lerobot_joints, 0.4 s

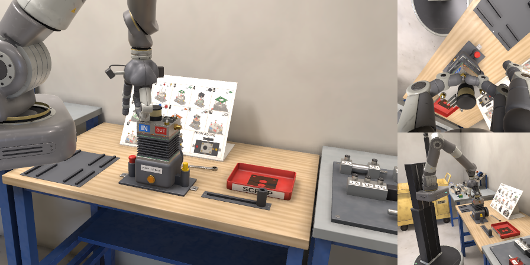R joints 28 35 71 129 -61 56 -26, 396 216 999, 0 0 -100, 9 100 0, 6, tips 0 -17 159, 30 95 176, 0 13 161, -30 101 175. Torso joints 821. Base. Camera 46 -879 1354, 42 85 -33, 90 -43 4
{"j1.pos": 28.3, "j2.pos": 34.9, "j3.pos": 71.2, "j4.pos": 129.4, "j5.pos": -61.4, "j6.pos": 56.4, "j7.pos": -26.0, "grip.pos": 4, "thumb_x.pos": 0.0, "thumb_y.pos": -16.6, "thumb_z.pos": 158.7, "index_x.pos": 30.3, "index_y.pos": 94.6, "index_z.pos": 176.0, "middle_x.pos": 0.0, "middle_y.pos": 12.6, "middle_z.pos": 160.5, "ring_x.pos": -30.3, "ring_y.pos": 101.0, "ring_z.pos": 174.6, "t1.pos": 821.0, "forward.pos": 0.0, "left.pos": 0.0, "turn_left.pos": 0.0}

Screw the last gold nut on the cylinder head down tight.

{"j1.pos": 27.0, "j2.pos": 33.1, "j3.pos": 69.1, "j4.pos": 129.4, "j5.pos": -58.6, "j6.pos": 54.6, "j7.pos": -14.1, "grip.pos": 0, "thumb_x.pos": 0.0, "thumb_y.pos": 3.6, "thumb_z.pos": 144.9, "index_x.pos": 30.3, "index_y.pos": 94.3, "index_z.pos": 175.9, "middle_x.pos": 0.0, "middle_y.pos": -18.1, "middle_z.pos": 137.3, "ring_x.pos": -30.3, "ring_y.pos": 107.3, "ring_z.pos": 170.1, "t1.pos": 820.9, "forward.pos": 0.2, "left.pos": 0.0, "turn_left.pos": 0.0}
